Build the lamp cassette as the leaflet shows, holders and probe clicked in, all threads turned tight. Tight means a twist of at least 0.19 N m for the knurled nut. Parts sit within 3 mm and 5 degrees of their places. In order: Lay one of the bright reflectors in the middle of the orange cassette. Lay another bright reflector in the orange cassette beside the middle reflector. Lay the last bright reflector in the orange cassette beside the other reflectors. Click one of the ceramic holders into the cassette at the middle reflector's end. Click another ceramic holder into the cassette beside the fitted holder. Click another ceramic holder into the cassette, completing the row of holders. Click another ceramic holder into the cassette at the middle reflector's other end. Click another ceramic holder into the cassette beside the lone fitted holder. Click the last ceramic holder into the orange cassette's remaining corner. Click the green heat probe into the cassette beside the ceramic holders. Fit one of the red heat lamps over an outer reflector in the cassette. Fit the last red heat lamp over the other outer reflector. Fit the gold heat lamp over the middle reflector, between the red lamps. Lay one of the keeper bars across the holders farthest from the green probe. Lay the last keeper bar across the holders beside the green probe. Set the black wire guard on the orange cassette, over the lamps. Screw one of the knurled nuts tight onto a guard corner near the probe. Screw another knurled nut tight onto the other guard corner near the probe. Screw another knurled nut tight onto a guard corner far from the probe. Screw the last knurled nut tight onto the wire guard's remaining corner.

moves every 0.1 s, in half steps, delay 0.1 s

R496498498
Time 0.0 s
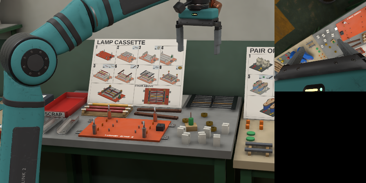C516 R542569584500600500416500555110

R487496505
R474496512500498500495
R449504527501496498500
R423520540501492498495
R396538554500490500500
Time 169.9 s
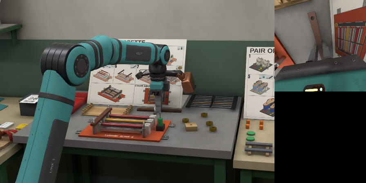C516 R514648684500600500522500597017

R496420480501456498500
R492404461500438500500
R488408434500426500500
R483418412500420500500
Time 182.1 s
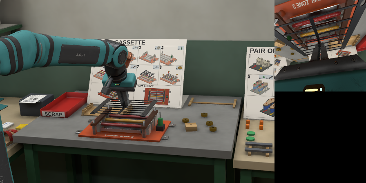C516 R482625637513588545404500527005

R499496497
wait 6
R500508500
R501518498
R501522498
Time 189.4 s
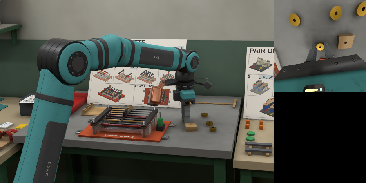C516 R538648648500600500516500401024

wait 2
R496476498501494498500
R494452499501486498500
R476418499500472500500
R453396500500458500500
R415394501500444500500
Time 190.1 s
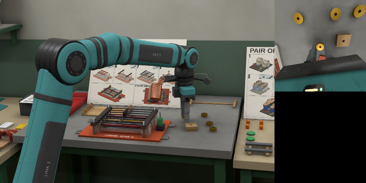C516 R536641648500600500524500403024

R384402501500438500500
R370422501500438500500
R377444502500446500500
R406470501500460500500
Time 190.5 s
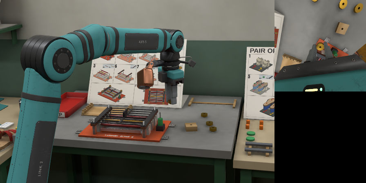C516 R522628649500600500551500414024

R436492500500474500500
R465500499499486502500
hold
hold
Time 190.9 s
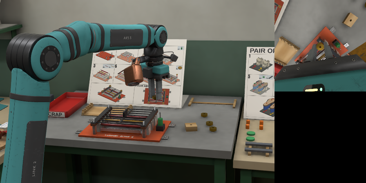C516 R509625649500600500566500425024

hold
hold
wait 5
R498512499
R498524499
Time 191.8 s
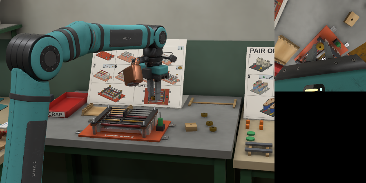C516 R509625649500600500567500425024

R498532499
R499530497
R499522497
R499516497
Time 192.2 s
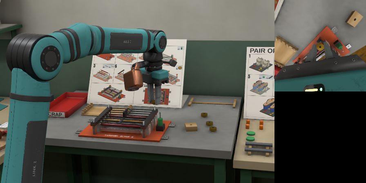C516 R509630649500600500567500425024

R498510499
R498506499
hold
hold
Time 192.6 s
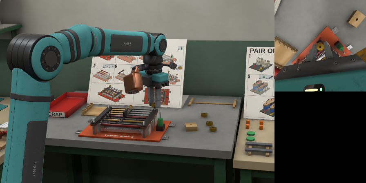C516 R509632649500600500567500425024

hold
R499502497
R499506497
R499510497
R500510500
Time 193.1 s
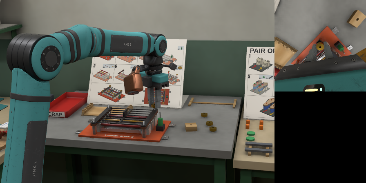C516 R509633649500600500567500425024

hold
hold
hold
R498500499501542498500
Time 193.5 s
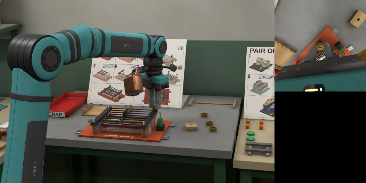C516 R509634649500600500567500425024

R498500499501586498500
R498500499501624498500
R498500499500638500500
R498500499500642500500
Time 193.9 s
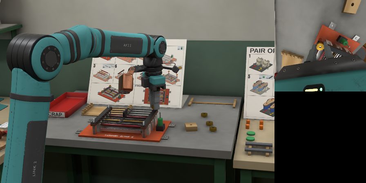C516 R509634649500600500519500402024

R498500499500644500500
R498500499500644500500
R498500499502644501500
R498500499502644501500
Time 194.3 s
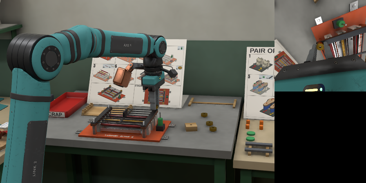C516 R509634649500600500453500412024

R498500499501644498500
R498500499501644498500
R498500499501644498500
R498500499503644499500
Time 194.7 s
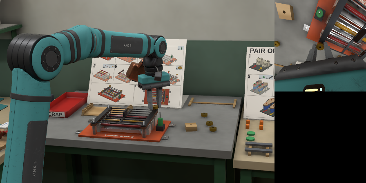C516 R509634649500600499404500471024

R498500499503644499500
R498500499501644498500
R498500499500644500500
R498500499500644500500
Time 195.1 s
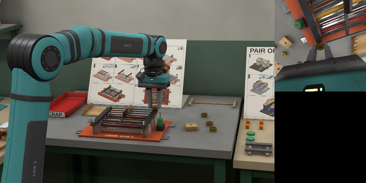C516 R509634649500600500417500555024

R498498499500644500500
R498498499500644500500
R498498499500644500500
R498498499500644500500
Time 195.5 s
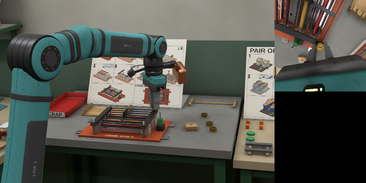C516 R509634649500600500481500598024

R498498499500644500500
R498498499500642500500
R498498499500642500500
R498498499500642500500
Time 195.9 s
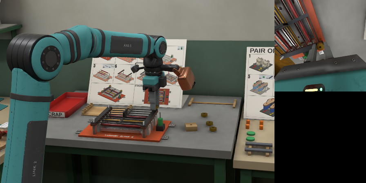C516 R509634649500600500556500583024

R498498499500644500500
R498498499500644500500
R498498499500642500500
R498498499500642500500
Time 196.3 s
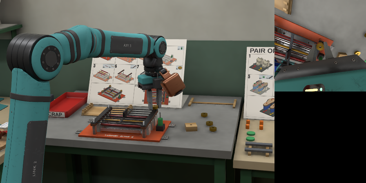C516 R509634649500600500598500519024

R498498499500636500500
R498498499500600500500
hold
R498498499500522500500
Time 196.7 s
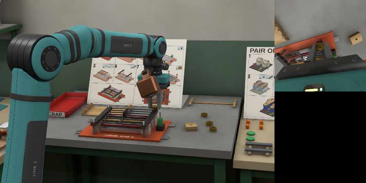C516 R509634649500600500592500460024

R498498499500506500510
hold
hold
hold
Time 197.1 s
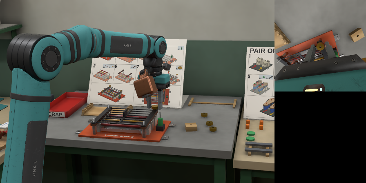C516 R509634649500600500590500457034

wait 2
R499498497500484500500
R499498497500464500500
R499498497500426500500
R500498500500392500500
R500498500500366500500
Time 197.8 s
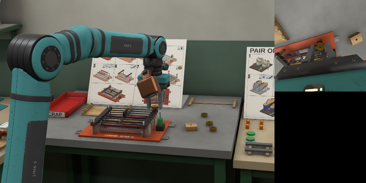C516 R509634649500600500596500472034

R500498500500354500500
R498496499500350500500
R499496497501350498500
R499496497501350498500
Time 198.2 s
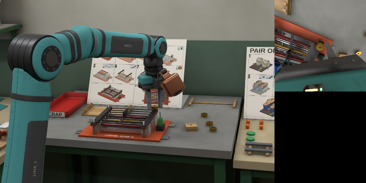C516 R509634649500600500584501555034

R499498497501350498500
R498498499500350500500
R498498499500350500500
R498498499500350500500
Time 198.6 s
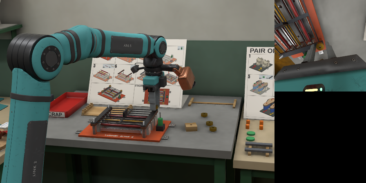C516 R509634649500600500517500599034

R498498499500350500500
R499498497500350500500
R499498497502350501500
R499498497502350501500
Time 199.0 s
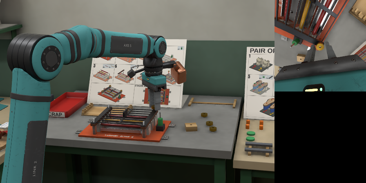C516 R509634649500600499439501579034

R498496499502350501500
R498496499500350500500
R498496499500350500500
R499498497500350500500
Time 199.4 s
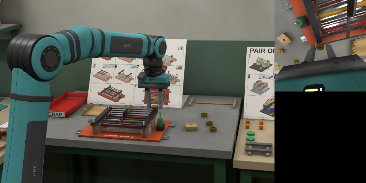C516 R509634649501600500400500509034

R499498497500350500500
R499498497500350500500
R498498499499352502500
R498498499497352501500
